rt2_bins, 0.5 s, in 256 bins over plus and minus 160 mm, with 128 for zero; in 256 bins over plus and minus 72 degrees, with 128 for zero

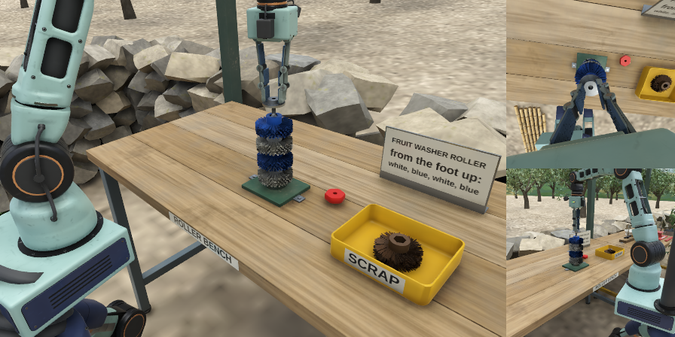R 494 -195 262, 0 1 -100, 17 -98 -1, 27. Base. Camera -227 -634 523, 72 51 -48, 55 -83 -5

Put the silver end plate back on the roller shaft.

0 128 128 121 128 128 128 225 128 128 128
